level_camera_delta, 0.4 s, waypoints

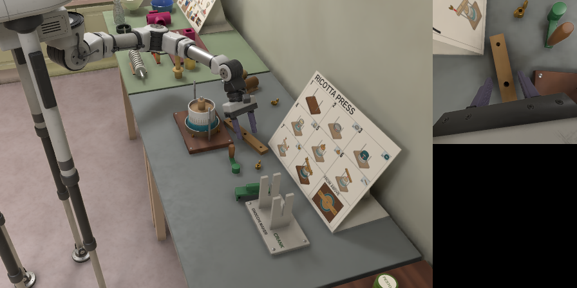R 111 964 1247, 26 89 -38, -82 0 -57, 54. Base. Camera 989, 0 63 78, 100 0 0

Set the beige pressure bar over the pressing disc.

R502506497500500500500 B500500500
